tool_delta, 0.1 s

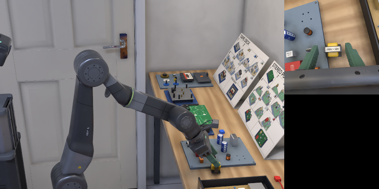R 266 862 1296, 59 80 12, 0 14 -99, 56. Base. Camera 1728, 0 42 91, 100 1 0

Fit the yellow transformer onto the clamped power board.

R499500503499499500500 B500500500
